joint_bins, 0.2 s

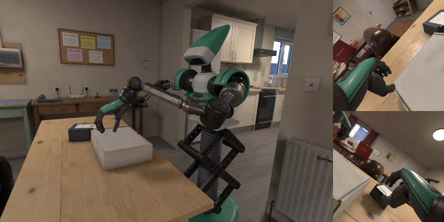R joints 38 81 -52 124 -30 -29 106, 556 -248 934, 69 18 -70, 68 16 71, 30, tips 15 24 124, 24 69 125, 6 70 125, -10 40 67, -21 39 59. L joints 76 31 -54 84 50 -73 24, 659 116 965, 6 -2 -100, -95 29 -6, 31, tips 15 -24 125, 21 -70 125, 4 -70 126, -13 -70 122, -28 -73 109. Torso joints 220. Base. Camera 807 875 1205, -47 -86 -21, -88 48 3

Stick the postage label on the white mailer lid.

108 121 139 105 52 136 193 81 128 128 128 128 128 128 128 128 128 128 128 128 128 128 128 126 132 129 133 131 128 125 81 128 128 128 128 128 128 128 128 128 128 128 128 128 128 128 128 128 128 128
